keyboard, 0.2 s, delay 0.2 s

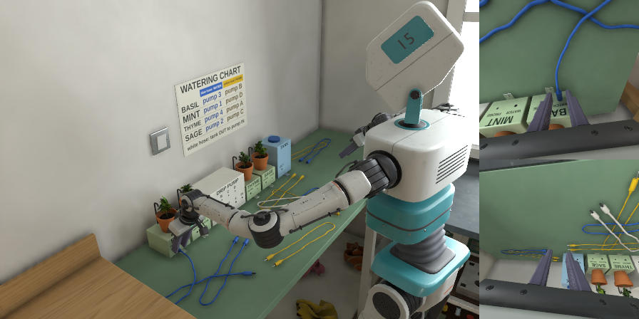R 422 781 1588, -42 74 52, -78 0 -62, 32. L -274 905 1153, -33 91 27, -64 0 -77, 31. Base. Camera 955, -3 44 90, 100 6 0

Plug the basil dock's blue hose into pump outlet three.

L> d21 r10 s11 e11
